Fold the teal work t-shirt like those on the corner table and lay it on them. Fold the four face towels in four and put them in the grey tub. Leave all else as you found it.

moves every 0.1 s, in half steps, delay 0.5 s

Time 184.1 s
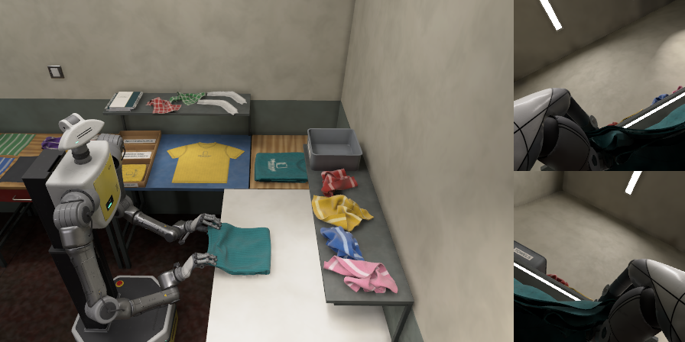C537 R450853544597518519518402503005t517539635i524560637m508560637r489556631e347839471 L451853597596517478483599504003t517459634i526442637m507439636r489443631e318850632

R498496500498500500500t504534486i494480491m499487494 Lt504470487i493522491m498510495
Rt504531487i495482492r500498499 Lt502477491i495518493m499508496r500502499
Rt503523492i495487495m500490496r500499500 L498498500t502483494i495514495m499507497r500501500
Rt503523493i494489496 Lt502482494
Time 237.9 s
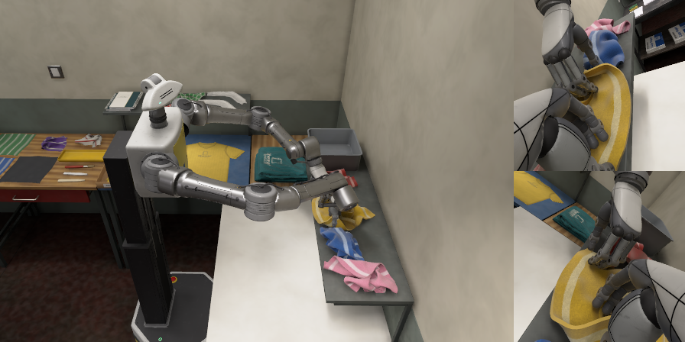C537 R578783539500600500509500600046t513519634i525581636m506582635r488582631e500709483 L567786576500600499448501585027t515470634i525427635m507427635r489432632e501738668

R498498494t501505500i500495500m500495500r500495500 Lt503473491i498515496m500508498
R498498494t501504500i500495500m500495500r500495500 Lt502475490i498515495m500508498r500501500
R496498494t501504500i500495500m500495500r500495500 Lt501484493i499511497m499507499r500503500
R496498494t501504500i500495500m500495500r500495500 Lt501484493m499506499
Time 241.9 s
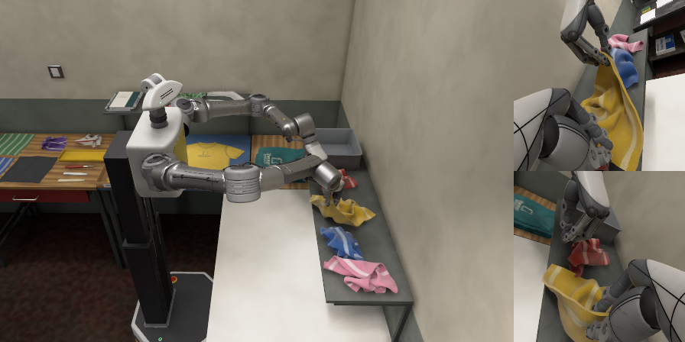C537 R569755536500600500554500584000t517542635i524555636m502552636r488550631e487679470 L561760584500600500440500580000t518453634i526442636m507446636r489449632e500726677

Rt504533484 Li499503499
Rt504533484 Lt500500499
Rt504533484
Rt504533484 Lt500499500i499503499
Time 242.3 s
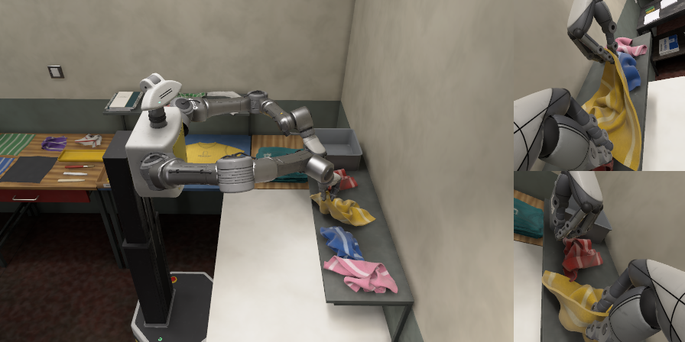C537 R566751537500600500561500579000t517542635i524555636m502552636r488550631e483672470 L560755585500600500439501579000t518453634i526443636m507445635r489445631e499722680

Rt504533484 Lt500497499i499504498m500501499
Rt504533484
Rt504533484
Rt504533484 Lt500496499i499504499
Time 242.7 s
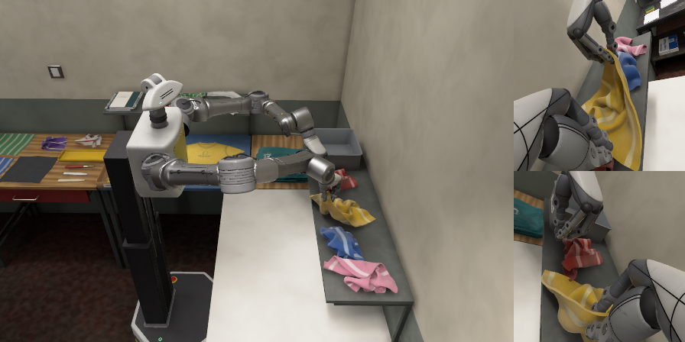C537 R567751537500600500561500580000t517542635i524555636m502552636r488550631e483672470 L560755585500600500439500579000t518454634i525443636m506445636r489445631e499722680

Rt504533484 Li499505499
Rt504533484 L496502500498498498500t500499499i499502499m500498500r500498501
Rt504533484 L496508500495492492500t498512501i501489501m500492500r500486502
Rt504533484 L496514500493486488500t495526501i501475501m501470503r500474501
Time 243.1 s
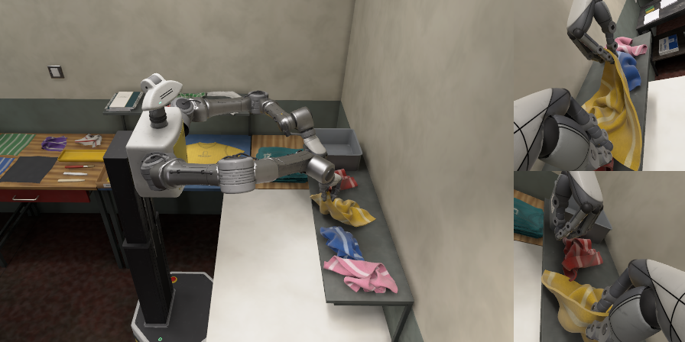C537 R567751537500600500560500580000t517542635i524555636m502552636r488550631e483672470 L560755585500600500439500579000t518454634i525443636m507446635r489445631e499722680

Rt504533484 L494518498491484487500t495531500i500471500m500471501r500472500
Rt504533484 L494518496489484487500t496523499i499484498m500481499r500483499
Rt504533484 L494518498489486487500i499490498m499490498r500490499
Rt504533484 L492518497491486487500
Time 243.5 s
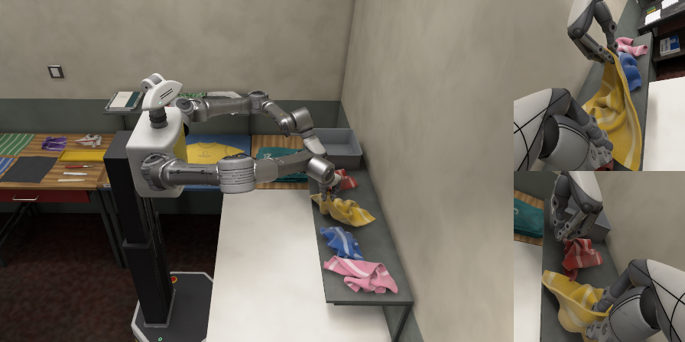C537 R567751537500600500560500580000t517542635i524555636m502552636r488550631e483672470 L560755585501600499438502578000t518454634i525443636m507444635r489443631e499723680

Rt504533484 L492518497491486489500m500497500
Rt504533484 L494518496491486489500
Rt504533484 L496516498491484487500
Rt504533484 L494516498491484487500
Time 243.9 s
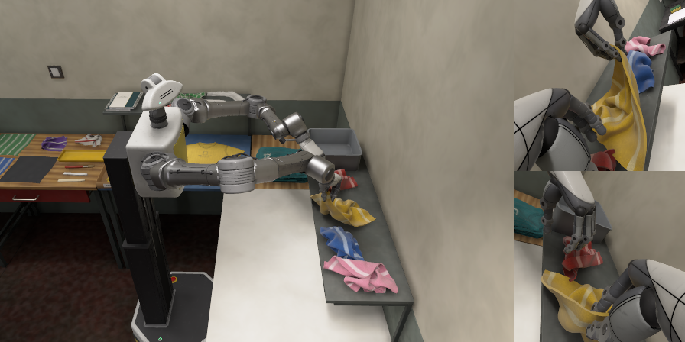C537 R567751537500600500560500580000t517542635i524555636m502552636r488550631e483672470 L560759584511599492430513570055t513486634i525415636m507415636r489414632e496730683

Rt504533484 L494518496491486487500
Rt504533484 L494518496491486487500
Rt504533484 L494518496491484487500
Rt504533484 L494518496491484487500
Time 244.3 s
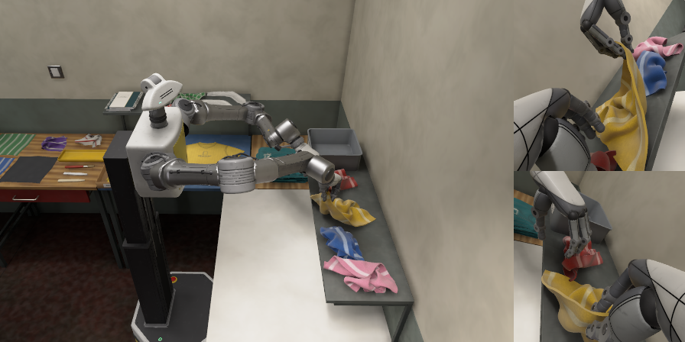C537 R567751537500600500560500580000t517542635i524555636m502552636r488550631e483672470 L559763583521597487424525560062t512488634i525411635m507410635r489410631e493739684

Rt504533484 L496520496491486489500
Rt504533484 L496520496491486489500
Rt504533484 L496518496491484487500
Rt504533484 L496524496493484486500
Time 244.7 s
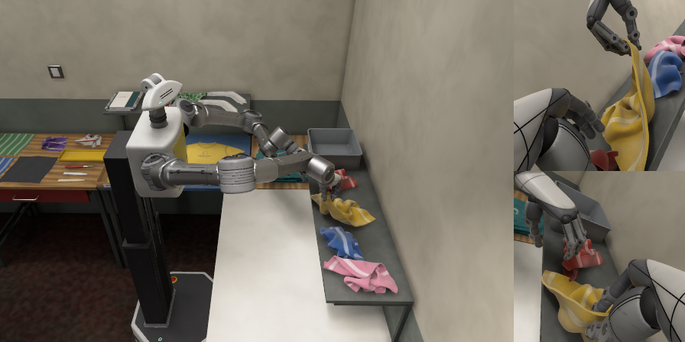C537 R567751537500600500560500580000t517542635i524555636m502552636r488550631e483672470 L559767582532593483421536549062t512488634i525411635m507410635r489410631e490751683

Rt504533484 L498540494495484486500
Rt504533484 L501554492495484486500e470558468
Rt504533484 L503558490495484486500e469556466
Rt504533484 L499546492497488488500
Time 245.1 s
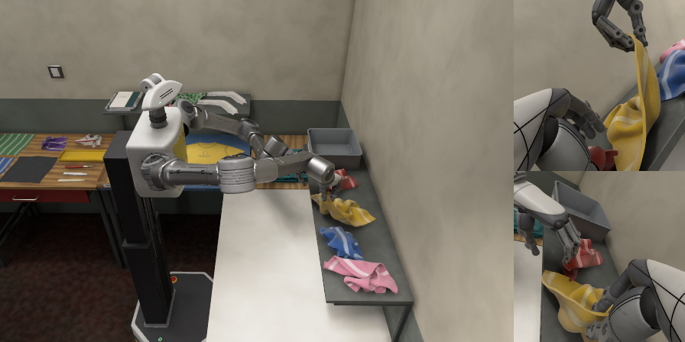C537 R567751537500600500560500580000t517542635i524555636m502552636r488550631e483672470 L559771581542589481420546537062t512488634i525411635m507410635r489410631e485762680

Rt504533484 L498524496
Rt504533484 L498506500500498498500
R496498502t504533484
Rt504533484
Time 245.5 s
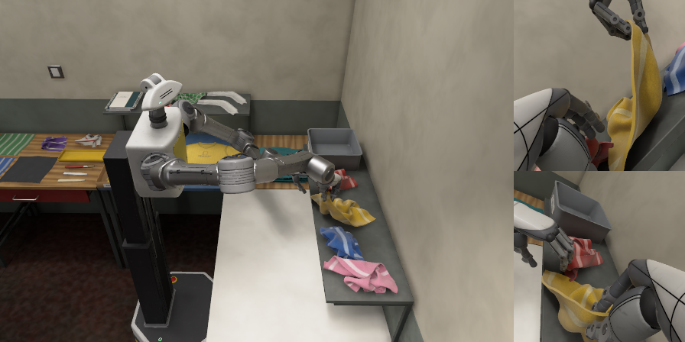C537 R567751537500600500560500580000t517542635i524555636m502552636r488550631e483672470 L560780580553583483421555525062t512488634i525411635m507410635r489410631e479774674

Rt504533484
Rt504533484
Rt504533484 L496496502
Rt504533484
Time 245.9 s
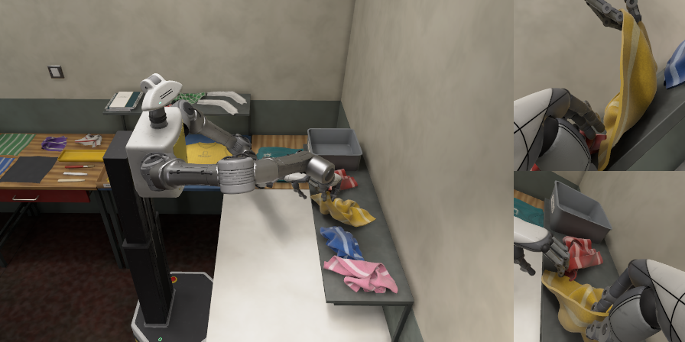C537 R567751537500600500560500580000t517542635i524555636m502552636r488550631e483672470 L560784579557581484422559521062t512488634i525411635m507410635r489410631e475781670

Rt504533484
Rt504533484
Rt504533484
Rt504533484
Rt504533484 L498504498
Rt504533484 L498512496
Rt504533484 L498516496
Rt504533484 L500516498
Rt504533484 L500516498
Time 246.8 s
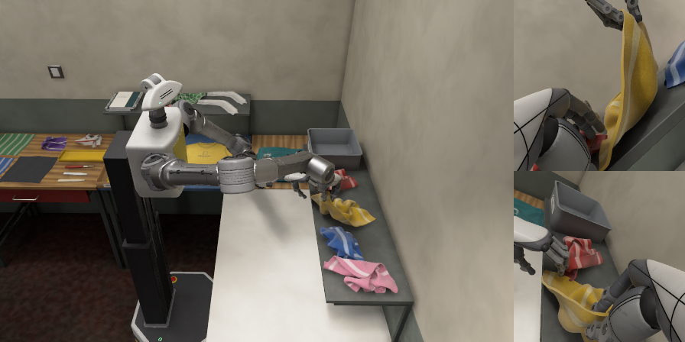C537 R567751537500600500560500580000t517542635i524555636m502552636r488550631e483672470 L560784579557581485422559521062t512488634i525411635m507410635r489410631e475781670

Rt504533484 L498516498
Rt504533484 L498516500
Rt504533484 L498516500
Rt504533484 L498510500
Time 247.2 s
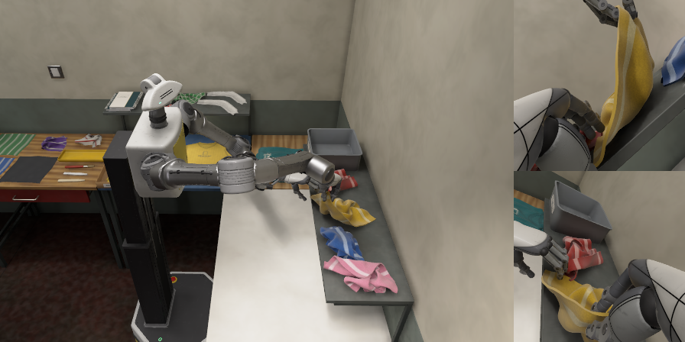C537 R567751537500600500560500580000t517542635i524555636m502552636r488550631e483672470 L560787578557581485422559521062t512488634i525411635m507410635r489410631e474782669

Rt504533484
Rt504533484
Rt504533484 L498500502
Rt504533484
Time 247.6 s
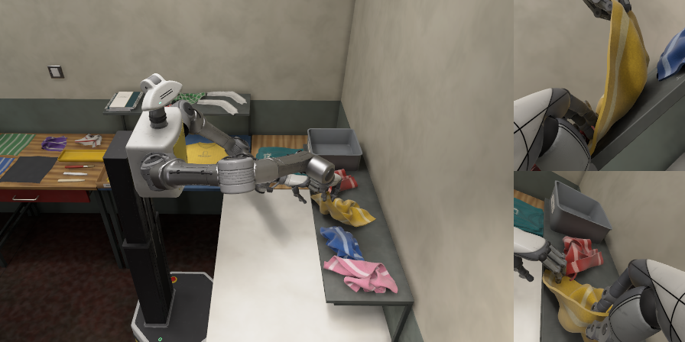C537 R567751537500600500560500580000t517542635i524555636m502552636r488550631e483672470 L561791578557581485422559522062t512488634i525411635m507410635r489410631e473783669

Rt504533484
R494498502t504533484 L494500502
R488500505t504533484 L488500503
R482500505t504533484 L480498505e497498508
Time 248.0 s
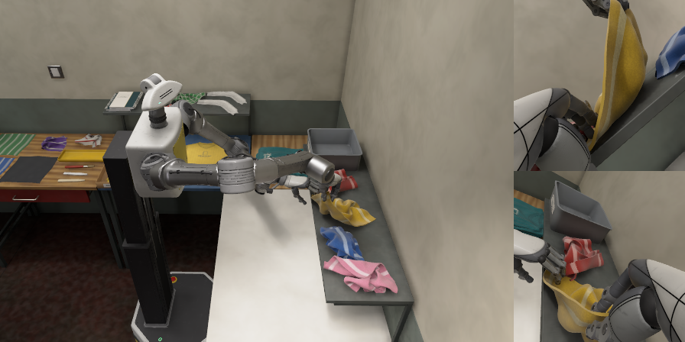C537 R567751537500600500560500580000t517542635i524555636m502552636r488550631e483672470 L560792578557581484422559521062t512488634i525410635m507410635r489410631e472784668

R478500506t504533484 L476498506e495500510
R478500508t504533484 L476498506e492502507
R478500508t504533484 L476500504i500501501e492504505
R480500505t504533484 L476498504m500502499
R480502505t504533484 L478498506i500502500
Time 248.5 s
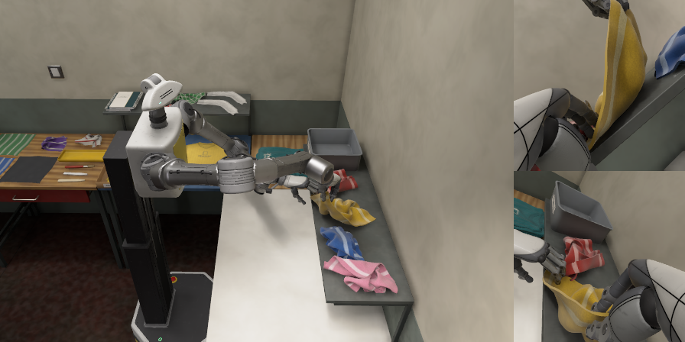C537 R566751537500600500560500580000t517542635i524555636m502552636r488550631e483672470 L559792578557581484422559521063t512488634i525410635m507409636r489410631e472785669

R482500505t504533484 L480500505
Rt504533484 L488500503
Rt504533484
Rt504533484 Lm499501500
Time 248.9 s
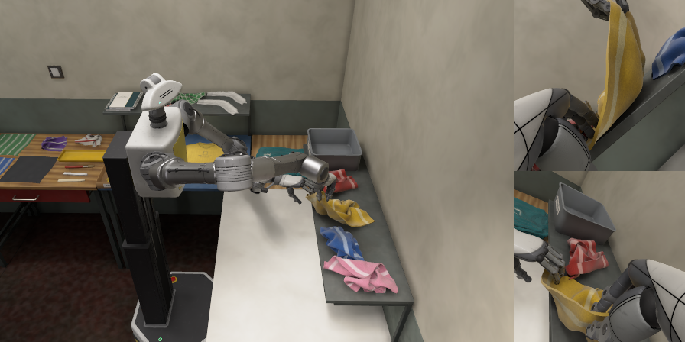C537 R562752538500600500560500580000t517542635i524555636m502552636r488550631e481669469 L554792579557581484422559521063t512488634i525409636m507409636r489410631e470785671

Rt504533484
Rt504533484
Rt504533484 Lm500501501
Rt504533484 Li500502500r500501500
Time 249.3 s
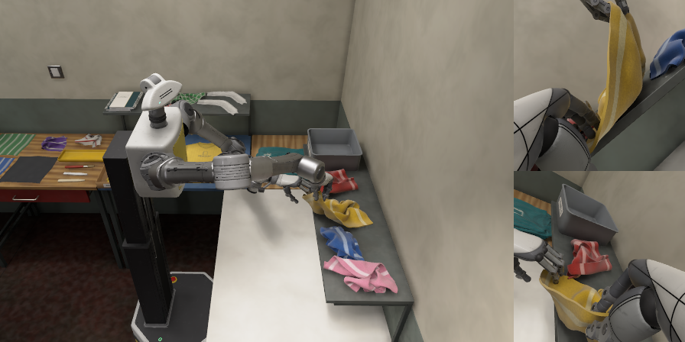C537 R559752539500600500560500580000t517542635i524555636m502552636r488550631e480668469 L551792580557581485422559521062t512488634i525410636m507410635r489410631e468786672

Rt504533484 L500498502t501496500i500504500m501504500r500504500
Rt504533484 L502496500t501495500i500505500m501505500r500505500
Rt504533484 L502494500i500505500m500505500r500505500
Rt504533484 L502494500t501496500i500505500m500505500r500505500
Rt504533484 L502496500t501496500i500505500m500505500r500505500
Rt504533484 L502496500t501496500i500505500m500505500r500505500
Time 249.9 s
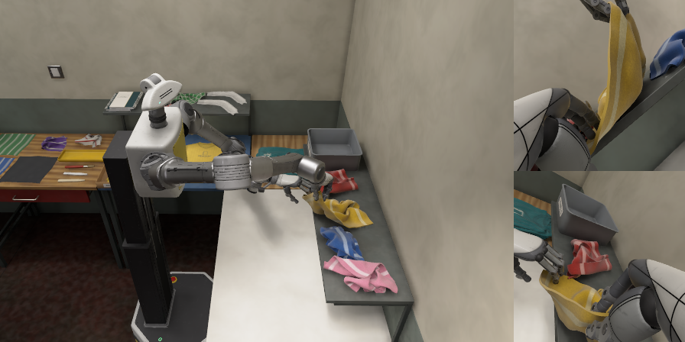C537 R559752539500600500560500580000t517542635i524555636m502552636r488550631e480668469 L551792580557581484422559521061t512488634i525411636m506411635r489410631e468786672

Rt504533484 L500494500t501496500i500506500m500505500r500505500
Rt504533484 L502494500t501496500i500506500m500505500r500505500
Rt504533484 L502496500t501496500i500506500m500506500r500505500
Rt504533484 L502496500t501496500i500506500m500506500r500505500
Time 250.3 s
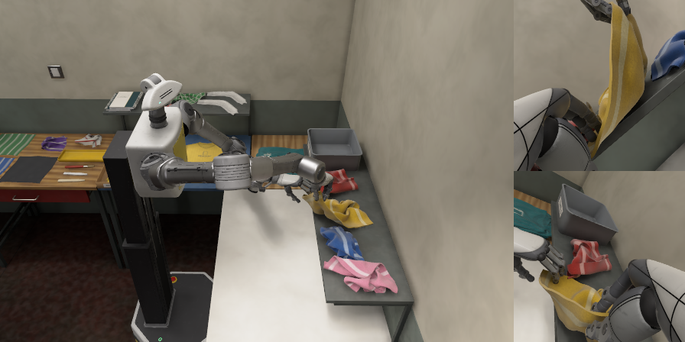C537 R559752539500600500560500580000t517542635i524555636m502552636r488550631e480668469 L553791579557581484422559521050t513483634i525416636m507416635r489417631e469786671

Rt504533484 L502494500t501496500i500507500m500506500r500505500
Rt504533484 L502496500t501496500i500507499m500506499r500505500
Rt504533484 L502496500t501496500i500507499m500506499r500505500
Rt504533484 L502496500t501496500i500507500m500506500r500505500
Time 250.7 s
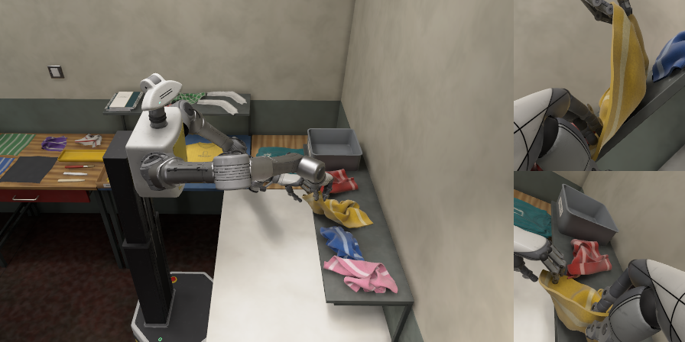C537 R559752539500600500560500580000t517542635i524555636m502552636r488550631e480668469 L553790579557581484422559521039t514478634i525423636m507422636r489424631e469785671

Rt504533484 L502496500t501496500m500505500r500505500
Rt504533484 L502496500t501496500i499506500m500505500r500506500
Rt504533484 L502496500t501496500i499507499m500506499r500506500
Rt504533484 L502496500t501496500i500507499m500506500r500506500
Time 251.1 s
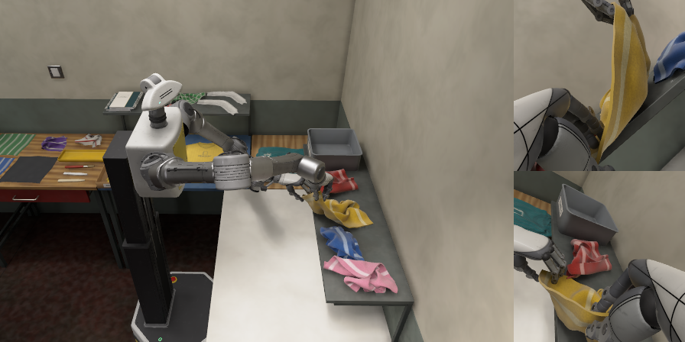C537 R559752539500600500560500580000t517542635i524555636m502552636r488550631e480668469 L554789579557581484422559521028t515473634i525430636m507428635r489430632e470785671

Rt504533484 L502496500t501496500i500506500m500505500r500506500
Rt504533484 L502494500t501496500i500505500m500505500r500506500
Rt504533484 L502494500t501496500i500506499m500505500r500506500
Rt504533484 L504496500t501496500i500506499m500505500r500505500
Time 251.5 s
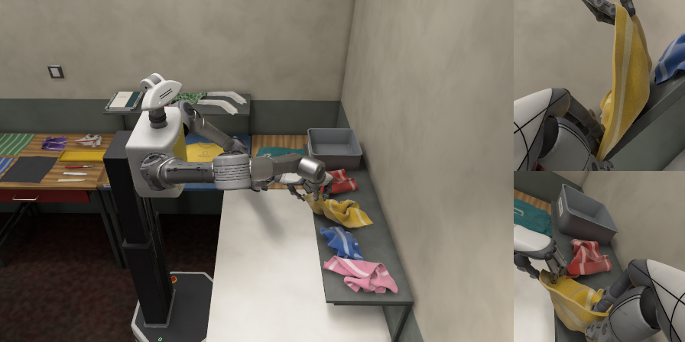C537 R559752539500600500560500580000t517542635i524555636m502552636r488550631e480668469 L555788579557581484422559521017t516468634i525436636m507434636r489437632e471784670

Rt504533484 L502496500t501495500m500506500
Rt504533484 L502494500t501494500m500506500
Rt504533484 L502496500t501495499m500502499
Rt504533484 Lt502481494i497510496m499506497
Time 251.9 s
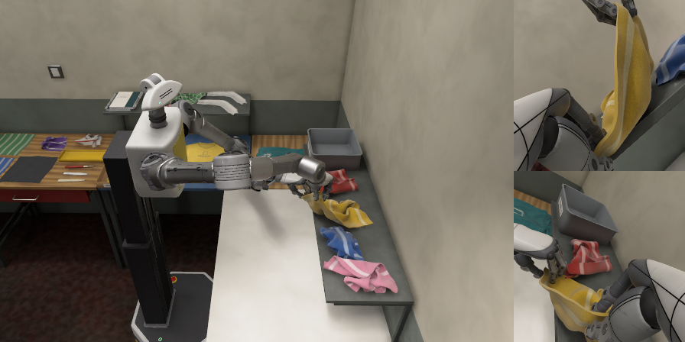C537 R559752539500600500560500580000t517542635i524555636m502552636r488550631e480668469 L556787578557581485422559521005t516463634i525444636m507440635r489445632e472784670

Rt504533484 Lt504470488i495517493m499510495
Rt504533484 L498498500t505464483i494520490m499512493
Rt504533484 Lt504465484m499512494
Rt504533484 Lt504465484
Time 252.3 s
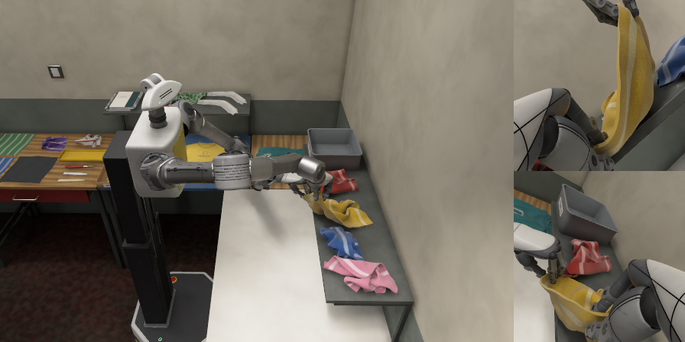C537 R559752539500600500560500580000t517542635i524555636m502552636r488550631e480668469 L557787578557581485422559522001t516463636i526446636m507445637r489449632e473783669

Rt504533484 Lt504466484
Rt504533484 Lt504466484
R488490503502506498500t504533484 L491480509500500504500t504466484e513484511
R478478504504512496500t504533484 L481454521503500508500t504466484e522470523
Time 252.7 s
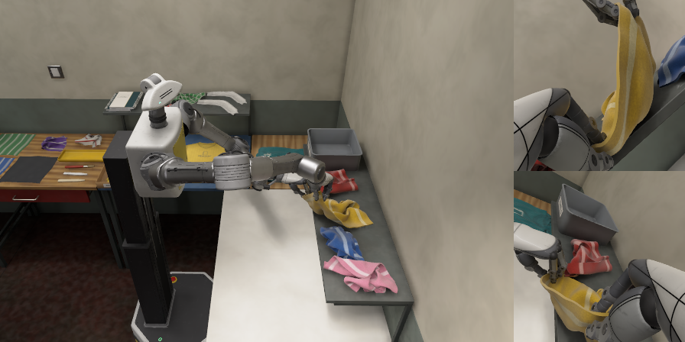C537 R559752539500600500560500580000t517542635i524555636m502552636r488550631e480668469 L557787578557581485422559521000t517460635i524447635m508445636r489449632e473783669

R470468504504516496500t504533484 L476438530503500510500t504466484e524462526
R466468506504518496500t504533484 L474434530503500512500t504466484
R469470508504518496500t504533484e478468502 L476434530505500514500t504466484
R471476508502518498500t504533484e483496485 L480434528505502514500t504466484
R474480506502518500500t504533484e488514473 L482434525505504516500t504466484
R476480506502518498500t504533484 L482432523505504516500t504466484
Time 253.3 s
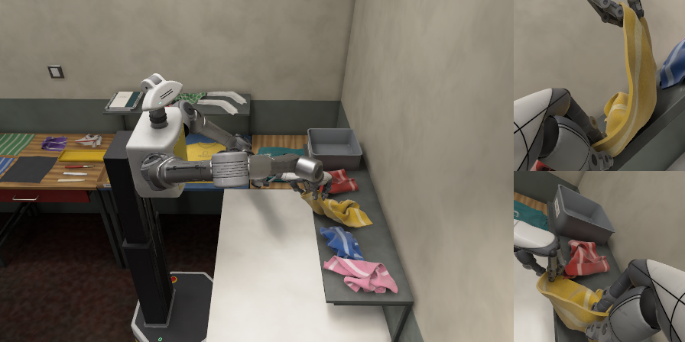C537 R558750539501600502564498577000t517542635i524555636m502552636r488550631e477664469 L556782580554583485420556522000t517459635i525447635m509444637r489449632e475780672

R476478506502518498500t504533484 L482430523505502516500t504466484
R474476508502518498500t504533484 L480432526505502516500t504466484
R473476508502518498500t504533484 L478432526505504516500t504466484e529436516
R473478508502518498500t504533484 L478432526505504516500t504466484
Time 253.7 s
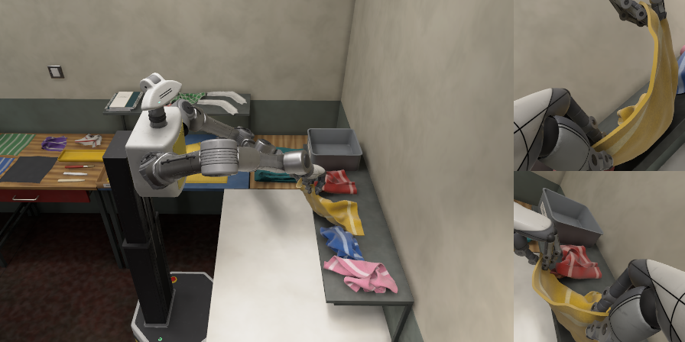C537 R552744540504600503573495568000t517542635i524555636m502552636r488550631e471657468 L551769587547588487416548524000t517459635i525447635m509444637r489449632e480771677

R470476506502518498500t504533484 L475432522505504516500t504466484
R468474504500518500500t504533484 L473434518505504516500t504466484
R464472505500518502500t504533484 L469434512505504516500t504466484
R464470505500518500500t504533484 L469434512505504518500t504466484e522430504
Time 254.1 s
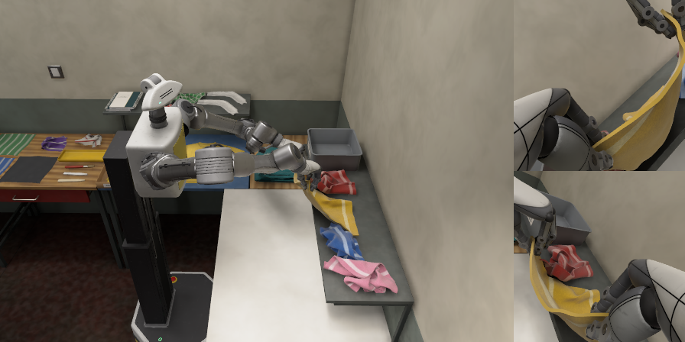C537 R547739541506600504582493557000t517542635i524555636m502552636r488550631e468659463 L547755591536593489411538528000t517459635i525447635m509444637r489449632e486760680

R474478504500512500500t504533484 L477452510505504512500t504466484e515438509
Rt504533484 L488478505502502506500t504466484
R496498500t504533484 Lt504466484
Rt504533484 Lt504466484
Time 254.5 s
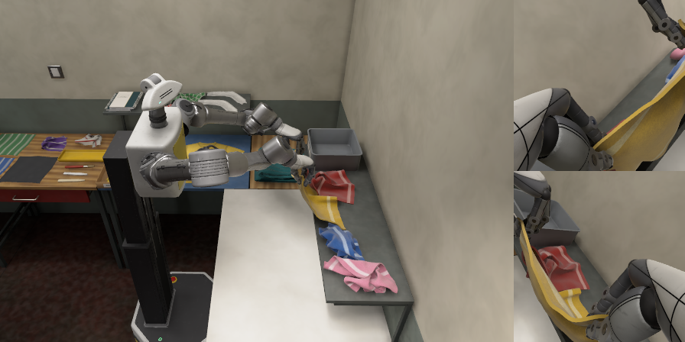C537 R542735543508600504589491545000t517542635i524555636m502552636r488550631e464658460 L542741596525596491409526532000t517459635i525447635m509444637r489449632e492747682

R498500500t504533484 Lt504466484
Rt504533484 Lt504466484
Rt504533484 Lt504466484
Rt504533484 Lt504466484
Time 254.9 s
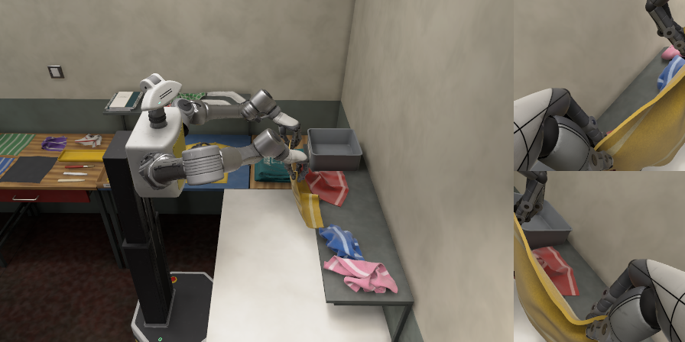C537 R536730543508600504592491537000t517542635i524555636m502552636r488550631e461656460 L537732598517598494408518534000t517459635i525447635m509444636r489449632e495736683

Rt504533484 Lt504466484
Rt504533484 L496498500t504466484
Rt504533484 Lt504466484
Rt504533484 Lt504466484
